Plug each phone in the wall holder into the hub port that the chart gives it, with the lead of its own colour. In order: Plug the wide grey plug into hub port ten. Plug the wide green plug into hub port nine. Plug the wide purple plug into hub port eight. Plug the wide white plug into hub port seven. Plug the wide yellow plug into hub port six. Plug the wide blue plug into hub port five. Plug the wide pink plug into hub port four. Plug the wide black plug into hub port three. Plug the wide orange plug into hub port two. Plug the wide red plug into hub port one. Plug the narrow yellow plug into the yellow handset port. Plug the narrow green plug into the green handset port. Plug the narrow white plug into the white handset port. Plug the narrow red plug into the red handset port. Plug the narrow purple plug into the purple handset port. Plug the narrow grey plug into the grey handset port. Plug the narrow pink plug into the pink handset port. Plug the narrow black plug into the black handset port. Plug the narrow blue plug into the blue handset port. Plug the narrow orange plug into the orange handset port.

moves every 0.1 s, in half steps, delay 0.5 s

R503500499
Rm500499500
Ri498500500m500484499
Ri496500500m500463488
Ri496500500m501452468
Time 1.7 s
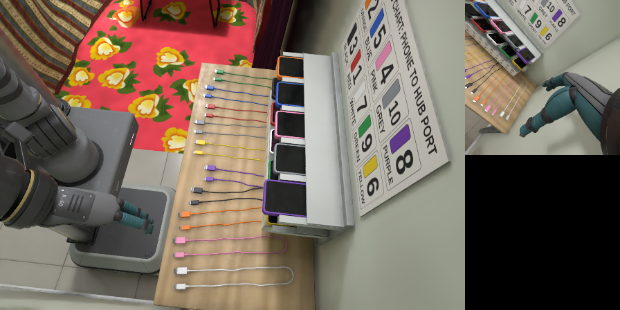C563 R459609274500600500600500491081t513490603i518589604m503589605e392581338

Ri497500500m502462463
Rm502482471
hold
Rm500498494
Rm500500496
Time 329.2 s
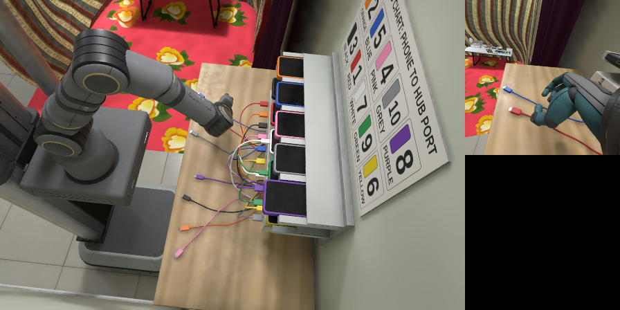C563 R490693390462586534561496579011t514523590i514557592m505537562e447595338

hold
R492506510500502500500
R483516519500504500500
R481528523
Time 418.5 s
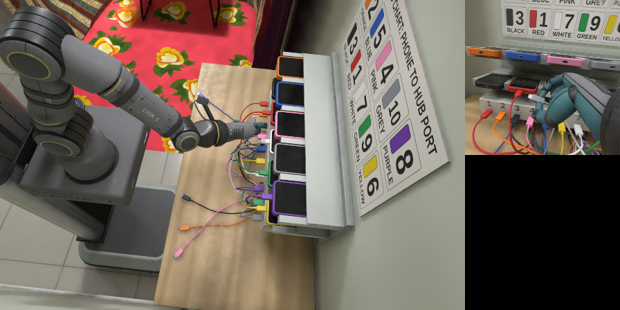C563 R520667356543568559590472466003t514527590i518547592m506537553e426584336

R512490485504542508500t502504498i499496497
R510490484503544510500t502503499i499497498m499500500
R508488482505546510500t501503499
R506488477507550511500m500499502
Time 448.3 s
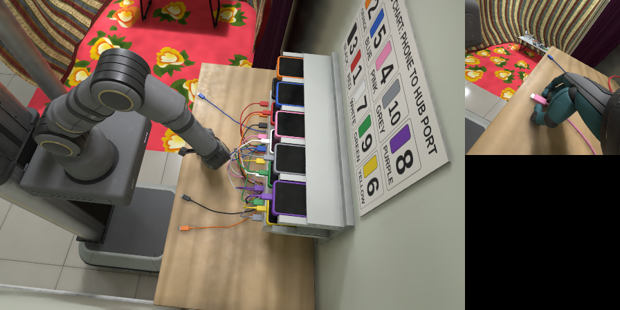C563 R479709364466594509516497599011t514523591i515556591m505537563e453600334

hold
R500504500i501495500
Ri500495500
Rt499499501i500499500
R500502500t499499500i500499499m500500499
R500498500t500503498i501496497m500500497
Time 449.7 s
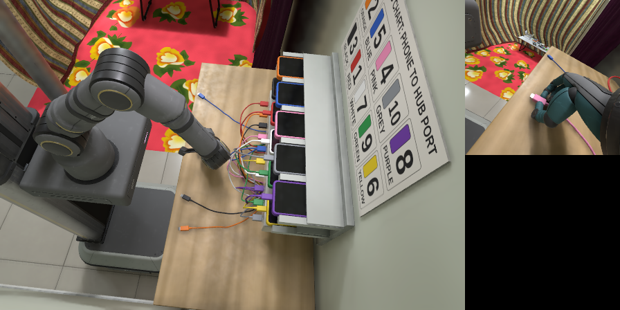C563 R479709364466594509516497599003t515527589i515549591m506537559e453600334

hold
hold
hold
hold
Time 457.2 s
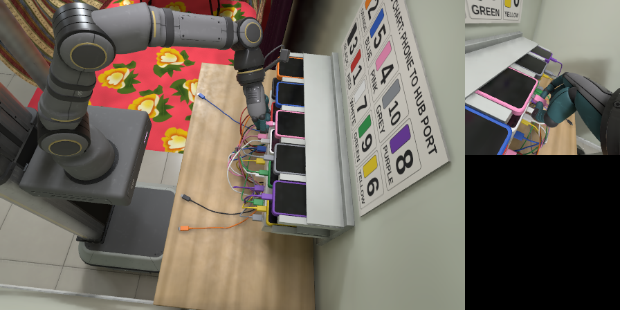C563 R526650345540591491483498402003t515528590i515549592m506538554e439590347

R505498498t504517491i503483489
R509498499
R511498499t504518490
R514500496
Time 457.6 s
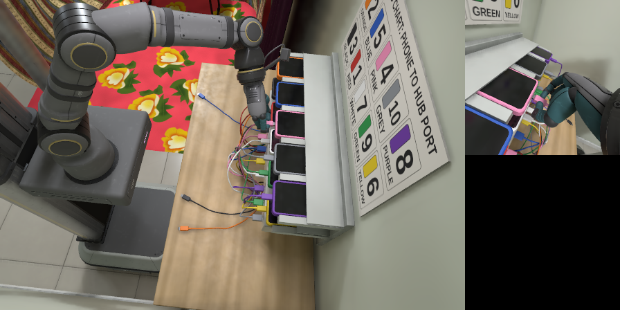C563 R526649345540591491483498402003t515528590i516549592m506538553e439590347

R515500494i504482488
R516500495
R518500498
hold
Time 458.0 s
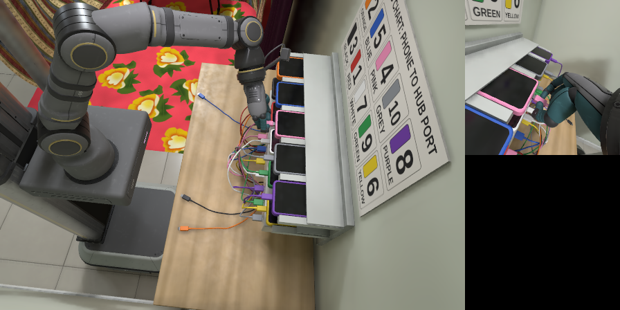C563 R526649346540591491483498402003t515528590i515549593m506538553e439590347

hold
hold
R505500498t503514493i503486491
R503500499t501505498i501495498
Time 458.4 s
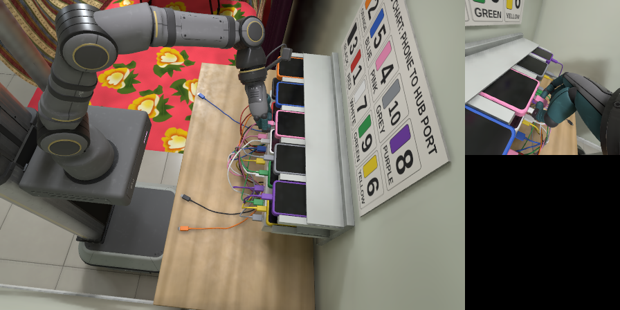C563 R527649345540591491483498402003t515528590i515549593m506538553e440591348

Rt500499500i500501500
R503496499t500498500
R501492498t500497500i500502500
R497490497t500497500i500502500
R490488499499500496500t500494501i499507499m500500501
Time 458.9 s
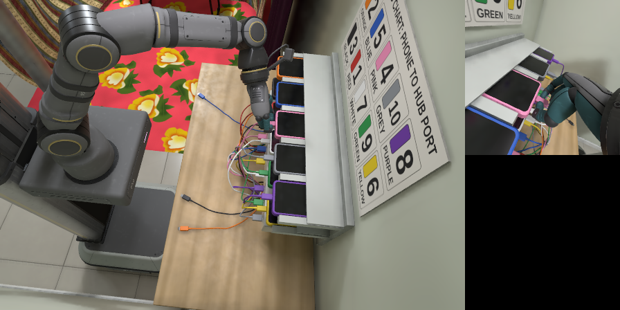C563 R528650345540591491483498402003t514528590i515549593m506538553e440591348

R482490498498500493500t500497500i499506499m500499505
R475492498499500491500i499503499m500500505
R475494498499500491500i500500499m500500505
R482496498m500500505
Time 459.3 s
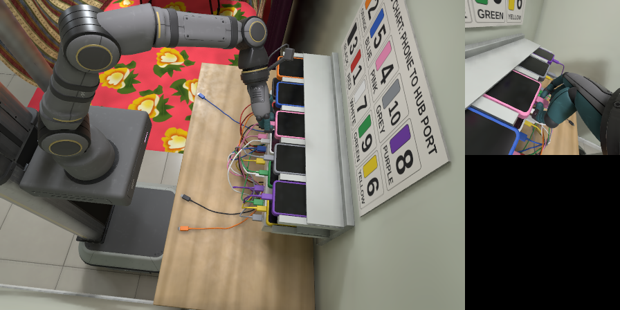C563 R528649345540591491483498402005t514527590i515551593m506538553e440591348

hold
Rm500499503
hold
hold
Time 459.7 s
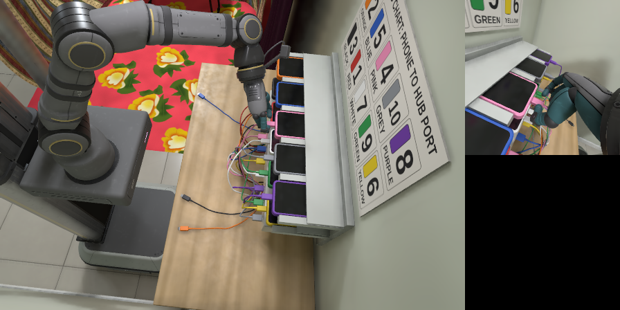C563 R526647345543590490483497402012t514523590i514557592m506537557e437589347

R505502498
R511506498
R513510498
R513512498
R511512498
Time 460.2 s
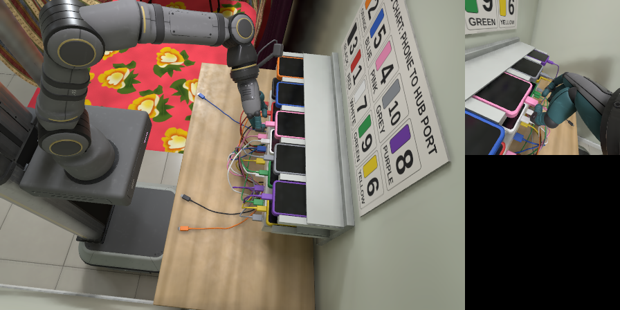C563 R523647345545589490483498402011t514523590i514556592m506536562e434588347

R510512497
R507510498
hold
hold
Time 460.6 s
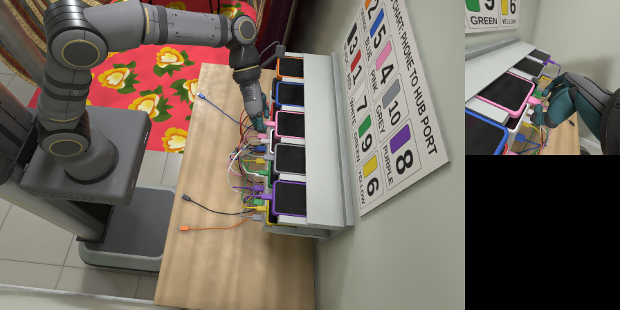C563 R525648345545589490483498402011t514523590i514556592m506536562e436588347

R501500498
hold
hold
Rt501504500i501495500
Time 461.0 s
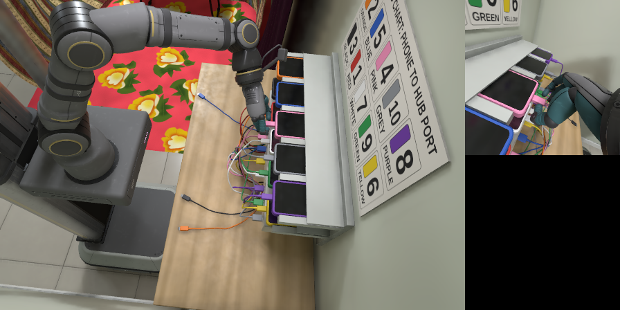C563 R526650345545589490483498402011t514523590i514556592m506536562e437589347

hold
Ri501495500
Rt500503500i500495500
Ri500495500
Rt499497500i500495500
Rt500503498i501495497m500500499
Rt501511494i502490493m500500498
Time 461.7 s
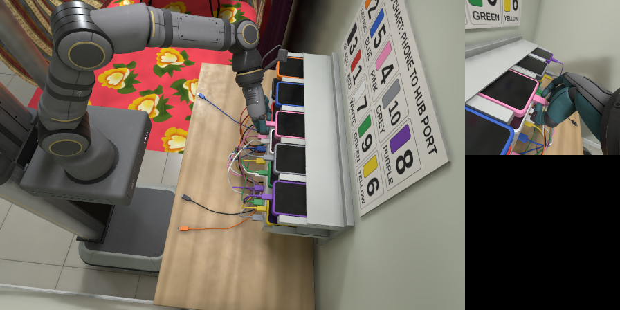C563 R526650345545589490483498402007t515525590i515553592m506536562e438590347

Rt502517491i503486489m500500497
hold
Rt502517491i503484490m500500497
Rm500500497
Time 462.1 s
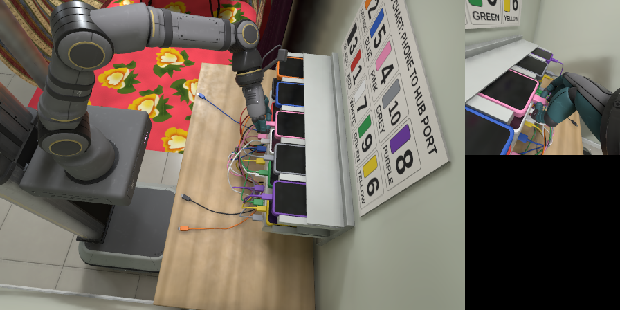C563 R526650345545589490483498402004t515526591i515549592m506536562e438590347

Rt502517491i503484489
Rm500500497
R503500499
R504500499
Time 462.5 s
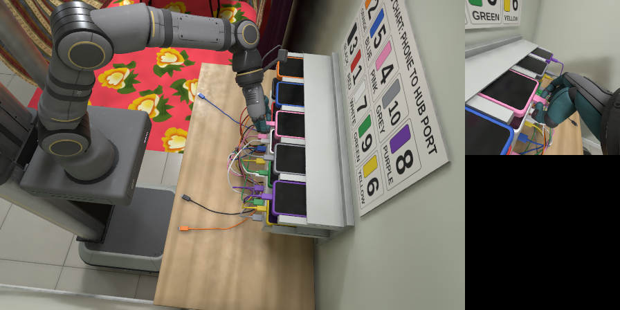C563 R526650345545589490483498402003t515527590i516548591m506536559e438590347

R506500500m500500498
R507500498
R510502497
R511502498
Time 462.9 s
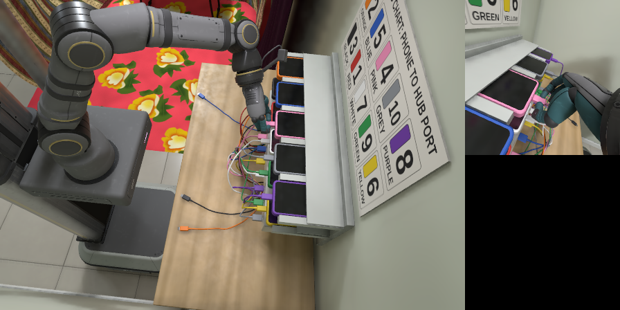C563 R526650345545589490483498402003t514527590i515548592m506536556e438590347

Rm500501499
R511500499
hold
hold
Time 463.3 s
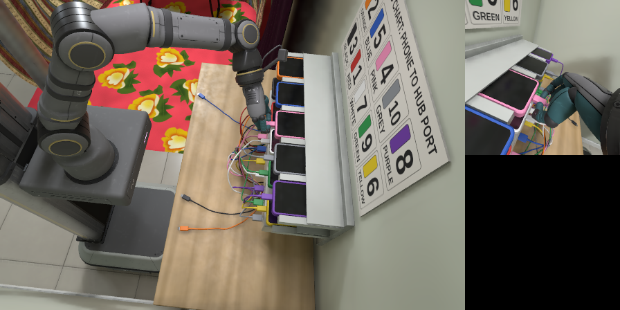C563 R526650345545589490483498402003t514527590i515549592m506536554e438590347

hold
R510500497t505518489i504482487
hold
R511502498
hold
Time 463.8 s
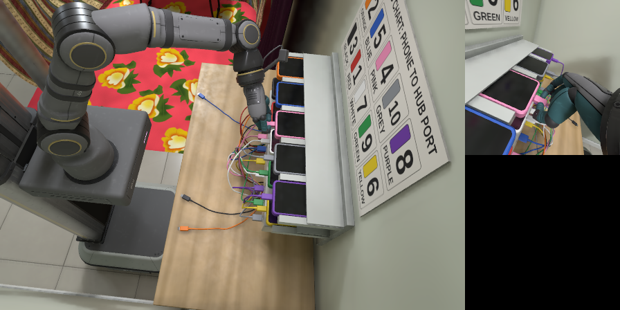C563 R527650345545589490482498402003t513528590i515549592m506537553e439590348

R514502496
hold
hold
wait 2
R507498498t503509496i502490494
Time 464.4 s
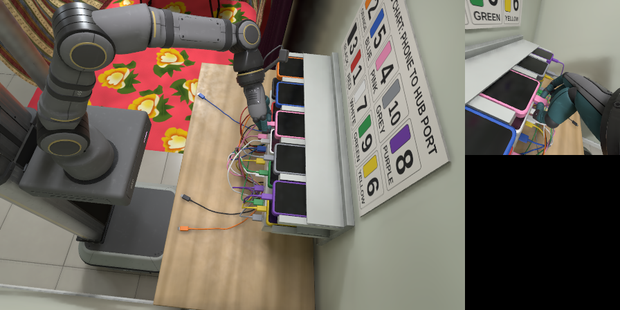C563 R527650345545589490483497402003t513528590i515549592m506537553e439590348

R503496499t500499500i500499500
Ri500501500
R503494499t500498500i500502500
R501492498500500500500t500498500i500502500
R496488499t500497500i500502499
R492482499t501495500i499506499m500499504
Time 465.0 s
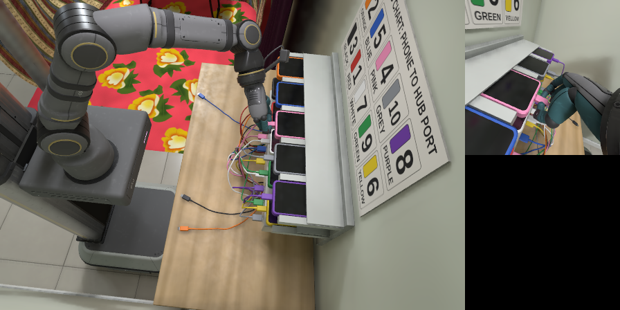C563 R527651345545589490482498402002t512528589i515549592m506537553e439590348

R485476499t501497501m500499506
R478464501496496499500t502498501m500498506
R475452500493488496500i500501500m500500505
R490450499484470492500m500500504
